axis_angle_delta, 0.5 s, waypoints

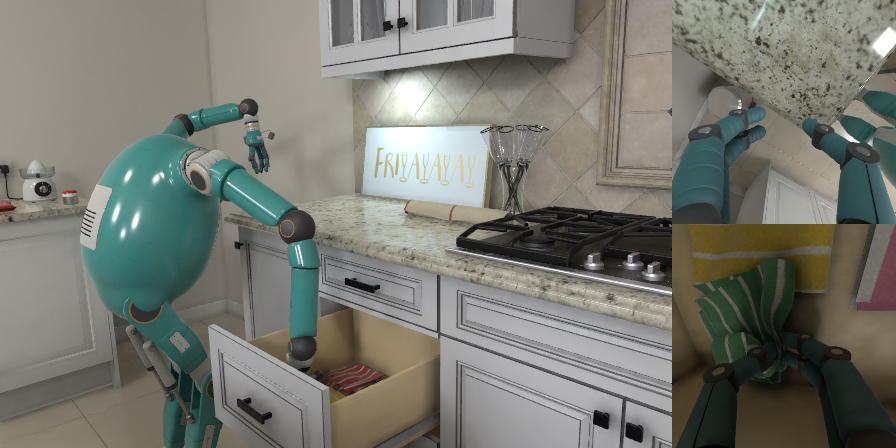R 115 -500 461, -3 30 -95, 5 -95 -30, 1, tips 0 -14 145, 12 4 145, -12 4 146. L 453 198 1067, 7 -13 -99, -82 -58 2, 40, tips 0 29 145, 12 -28 147, -12 -28 146. Base. Camera -569 -1666 1242, 58 79 -19, 80 -60 -3

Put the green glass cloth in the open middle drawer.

right position: 0.0 -0.6 0.4; rotation: -0.92 -0.38 -0.06 0.2; gripper: 2.9; thumb: 0.0 -0.8 0.0; index: 0.0 1.8 0.2; middle: 0.0 2.0 0.1
left position: 0.0 0.0 0.0; thumb: 0.0 0.0 0.0; index: 0.0 0.0 0.0; middle: 0.0 0.0 0.0
base: 0.0 0.0 0.0
